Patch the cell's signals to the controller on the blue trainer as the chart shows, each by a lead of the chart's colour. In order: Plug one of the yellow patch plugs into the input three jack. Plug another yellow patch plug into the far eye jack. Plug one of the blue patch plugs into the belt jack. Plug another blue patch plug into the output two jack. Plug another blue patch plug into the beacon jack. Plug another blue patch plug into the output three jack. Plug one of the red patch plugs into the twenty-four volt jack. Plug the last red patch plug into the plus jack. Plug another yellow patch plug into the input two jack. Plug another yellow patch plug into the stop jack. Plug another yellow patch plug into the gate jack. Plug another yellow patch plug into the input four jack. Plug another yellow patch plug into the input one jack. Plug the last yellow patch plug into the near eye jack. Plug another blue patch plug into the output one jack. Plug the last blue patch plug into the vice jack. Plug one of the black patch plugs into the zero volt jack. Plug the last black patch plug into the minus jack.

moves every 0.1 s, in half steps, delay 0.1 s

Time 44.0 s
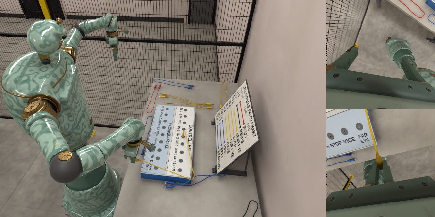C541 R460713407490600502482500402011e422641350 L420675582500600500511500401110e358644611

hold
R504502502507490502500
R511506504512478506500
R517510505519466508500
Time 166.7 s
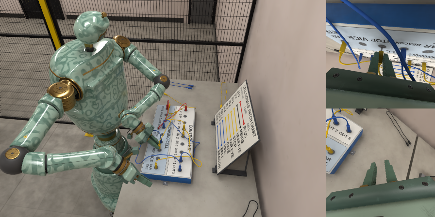C541 R480708374570570490539449423021e373650364 L487733441568567470540501592012e492682515

hold
hold
hold
hold
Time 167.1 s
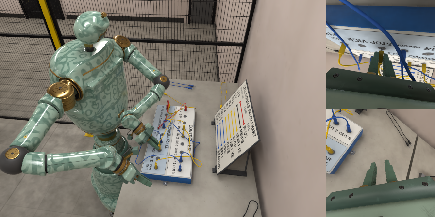C541 R480708374570570490539449423021e373650364 L487735441568567470540501592012e492683515

L501508502501500502500
L501514502
L501512502
hold
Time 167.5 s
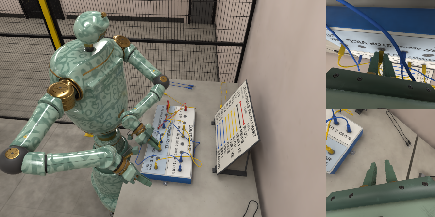C541 R480708374571570490539449423021e373650364 L487735441568567470540501592012e492683515

hold
L501514502502500503500
L501520502
L501520502501500504500
hold
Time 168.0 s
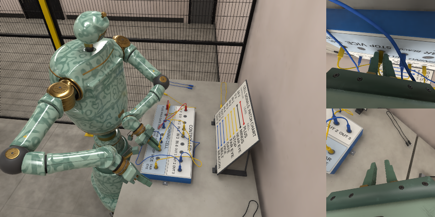C541 R480708374571570490539449423021e373650364 L487737441568567470540501592012e492683515

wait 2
L501506502
L501502502501500502500
L501498502
L501496502500500497500
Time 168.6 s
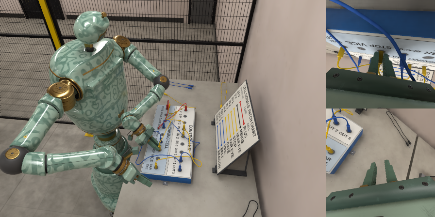C541 R480708374570570490539449423021e373650364 L487737441568567470540501592012e492683515

hold
L501494502
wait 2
L501498502
L501500502499500498510
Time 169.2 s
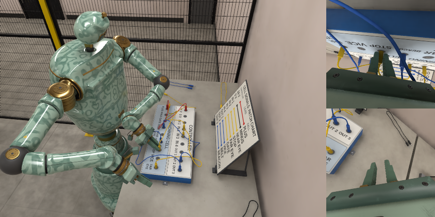C541 R480708374570570490539449423021e373650364 L487737441568567470540501592012e492683515

hold
hold
hold
L496496501
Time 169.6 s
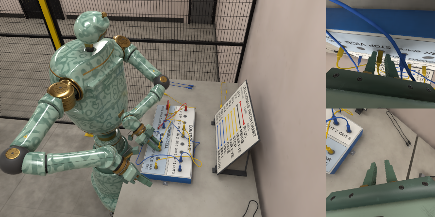C541 R480708374570570490539449423021e373650364 L487737441568567470540501592022e492683515

L479478509
L464456516
L472432512
L488412504502498499500
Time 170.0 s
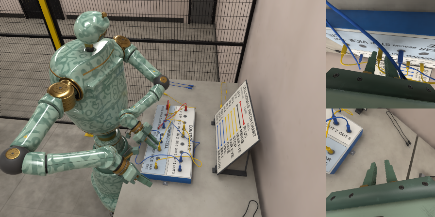C541 R480708374570570490539449423021e373650364 L482730443568567469540501592022e492684516

L497402500e507476489
L500404497e509468485
L500418497e515456483
L500436500e516444482
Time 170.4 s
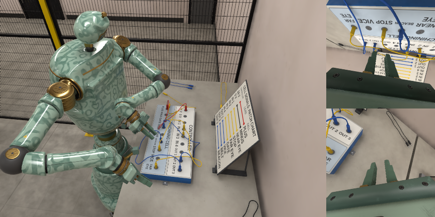C541 R480708374570570490539449423021e373650364 L482713443568567470540501592022e493680514

L501464502e511458488
hold
hold
L500498500
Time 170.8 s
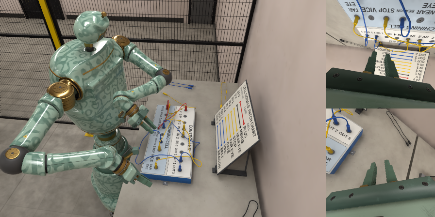C541 R480708374570570490539449423021e373650364 L482704443568567470540501592022e495672512

hold
L500498500498500501500
L503500500497498502500
L506500501494496502500
L507502499491496505500e508496507
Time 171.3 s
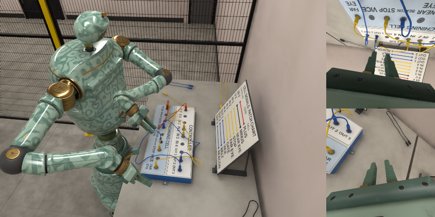C541 R480708374570570490539449423021e373650364 L482704443568567470539502592022e495672512

L509500498488496507500
L512500496485494507500e511494514
L515498493481494508500e511494517
L518496491476494509500e515492522
